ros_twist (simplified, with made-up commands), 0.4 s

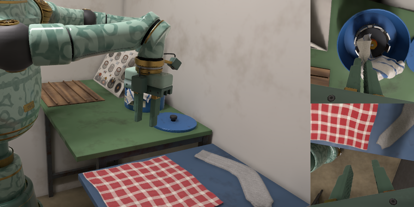R 569 -174 257, 0 0 -100, 90 -44 0, 36. L 389 669 206, 0 0 -100, 64 -77 0, 7. Base. Camera 692 -869 537, -14 94 -32, 98 17 7

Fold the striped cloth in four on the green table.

right_twist: {linear: {x: 0.000, y: 0.000, z: 0.000}, angular: {x: 0.00, y: 0.00, z: 0.00}}
right_gripper: {position: 0.036}
left_twist: {linear: {x: -0.001, y: -0.059, z: 0.046}, angular: {x: 0.00, y: 0.00, z: 0.00}}
left_gripper: {position: 0.007}
cmd_vel: {linear: {x: 0.000, y: 0.000}, angular: {z: 0.000}}
